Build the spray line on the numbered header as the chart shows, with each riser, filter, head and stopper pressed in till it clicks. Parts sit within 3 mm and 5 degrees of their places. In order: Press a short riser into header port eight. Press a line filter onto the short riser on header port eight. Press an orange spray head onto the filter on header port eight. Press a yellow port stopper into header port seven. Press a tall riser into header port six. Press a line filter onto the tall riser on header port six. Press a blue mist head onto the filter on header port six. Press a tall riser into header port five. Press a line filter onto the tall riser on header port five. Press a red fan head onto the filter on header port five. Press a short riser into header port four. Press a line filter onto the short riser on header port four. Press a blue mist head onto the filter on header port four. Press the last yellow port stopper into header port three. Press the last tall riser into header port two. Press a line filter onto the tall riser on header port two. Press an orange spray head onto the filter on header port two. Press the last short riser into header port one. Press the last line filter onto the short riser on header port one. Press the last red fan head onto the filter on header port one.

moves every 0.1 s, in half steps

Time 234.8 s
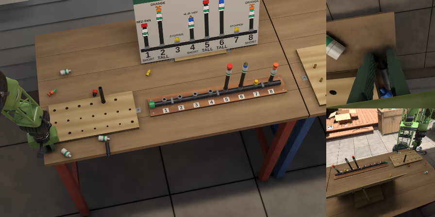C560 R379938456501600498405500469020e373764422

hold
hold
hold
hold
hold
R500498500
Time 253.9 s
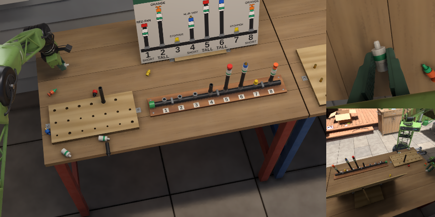C560 R386925551522597507529500404020e365801450

R554490495516522507500
R580484494524530509500
R592484493531536510500
R604480493535540512500
R610476490535540512500
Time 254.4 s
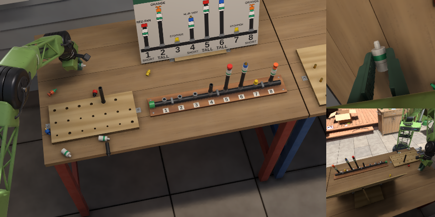C560 R408921550518595524498525403019e380792443

R610480490535540512500
R608476488535540512500
R610478488535540512500
R609478486535540514500
R611476484535538514500
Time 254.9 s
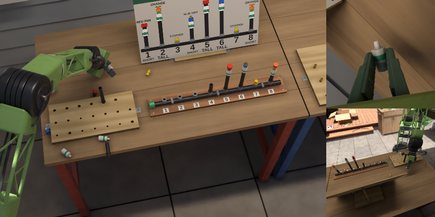C560 R438915547521586547459551425019e398785433

R611476484535538514500
R607478484535536514500
R601480483533534514500
R605478481535534516500
R611476480537534518500
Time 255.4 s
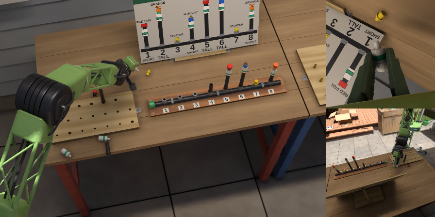C560 R468909542528571564430561463019e414784426

R615476478537534520500
R615476476537534520500
R617476474539534520500
R617476474539532520500
R617476472539532520500
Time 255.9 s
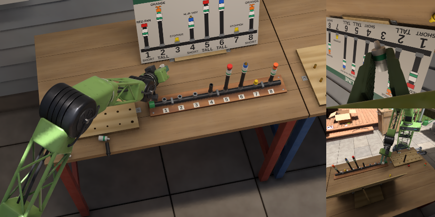C560 R500902535539552576414550510019e431787419

R617476470541532522500
R615476468541530522500
R615480468541530522500
R611484468539528520500
R605490469539528520500
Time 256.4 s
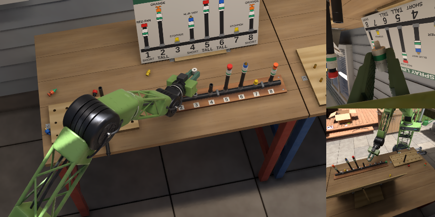C560 R532896527552532579415519549019e447794413

R587502471533524516500
R565516479525518513500
R537526488514510507500
R514536495506504502500
R500524500
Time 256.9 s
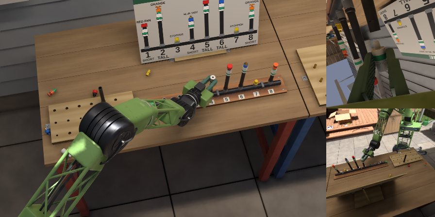C560 R547901522561522576422499562019e455804413

R498512500
hold
hold
hold
R498500502
R498504502
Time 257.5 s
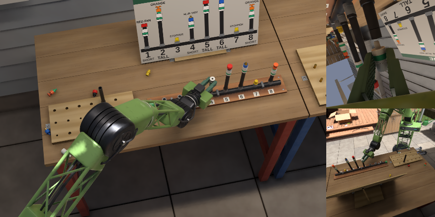C560 R547902522561522576422500562019e456805414

R498508500
R500510500
R500510500
R500512500
R500512500
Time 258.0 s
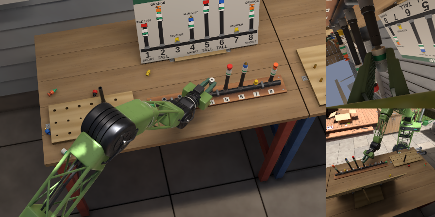C560 R547905522561522576422500562019e456806414

R500512500
R500512498
R500516498
R500520498
R500526500
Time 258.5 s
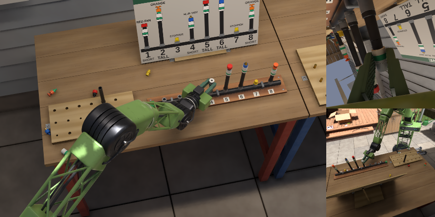C560 R547906522561521577422500562020e457808415

R500530498
R502502500500500500500
R500504500496500502500
hold
hold
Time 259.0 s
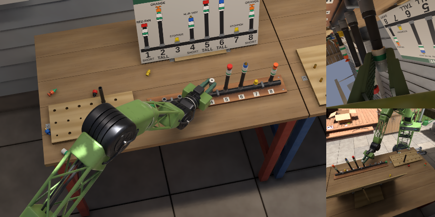C560 R547906523561521577422500562019e456808415

hold
hold
R500504498500500502517
R500504498498500502500
R500502498
hold
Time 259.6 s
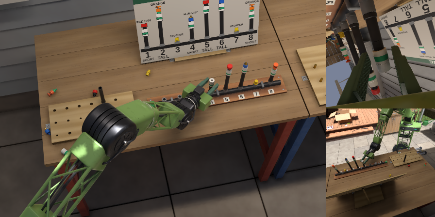C560 R547906522560523576422500562037e456807415

R498500496
R487496483
R472490467
R460486460500500502500
R450490459496500506506
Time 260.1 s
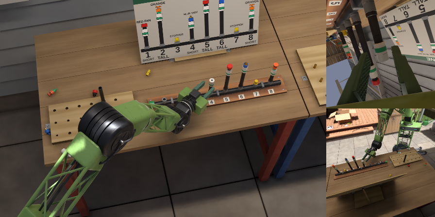C560 R541905516560523576422499562037e454801412

R428496458493500512500
R404502459489500521500
R388508464483500527500
R380512466482502531500
R376514470482502533500
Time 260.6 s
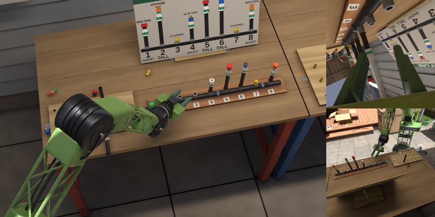C560 R514905505554543572423491563043e440782408

R374516472480502535500
R374518472478502535500
R373516475480502533500
R373516475480502531500
R372516473478502531500
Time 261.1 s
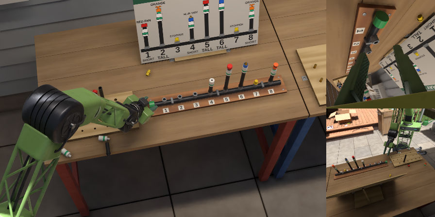C560 R480910497538569561429480567043e423768407

R372514473478504531500
R373516475477506529500
R373514475477506527500
R373514475477506525500
R373512475477506523500
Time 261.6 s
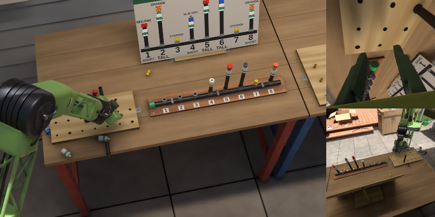C560 R445913489521587544438477575043e406760407

R373514475475508521500
R373512475475510519500
R373510475477510517500
R373512475477510515500
R376512472475510515500
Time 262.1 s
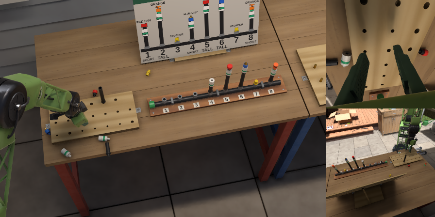C560 R414916483509596525448483584043e388756410

R387510476477510513500
R401508479481508511500
R421508484484506507500
R443506489488506505500
R470502494492504504500
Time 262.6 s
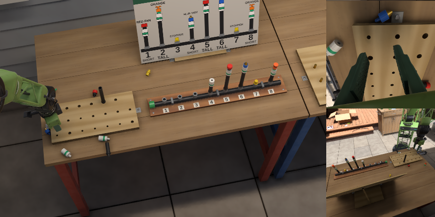C560 R386919476502600506456495590043e375757413

hold
hold
B500500501
B500500510
B500500523
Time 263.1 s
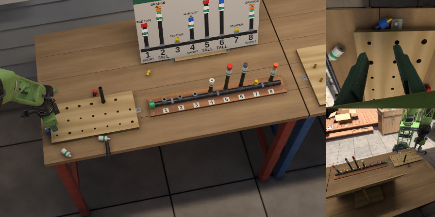C560 R384919476500600505456496590043e373757414

B500500529
B500500522
hold
hold
hold
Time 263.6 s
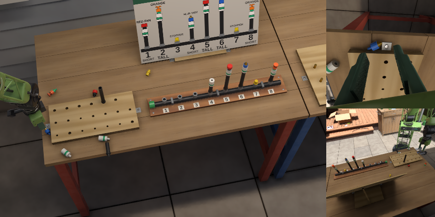C560 R371919478500600505450496587043e365757415

hold
hold
R500518494498500500500
R499534488494500500500
R499538488494500500500
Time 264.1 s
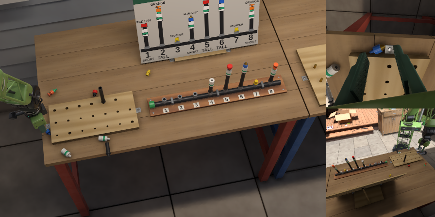C560 R371924477500600502450498587043e365759418

R499528490496500500500
R500516494496500500500
R500506498
hold
hold
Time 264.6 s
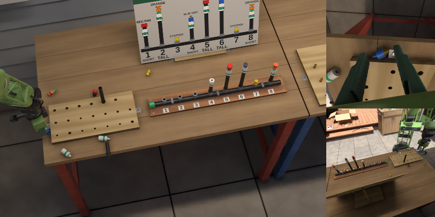C560 R371927475500600500450500587043e365762420

R498518500500500500494
R498536500
R498544502
R500540500
R500528500
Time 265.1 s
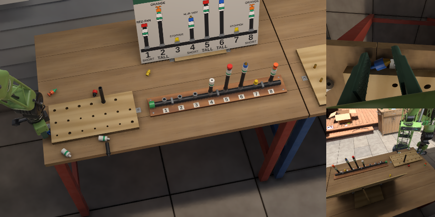C560 R371936475500600500450500587037e366767426

R500516500
R500506500
hold
R500502500500500500463
hold
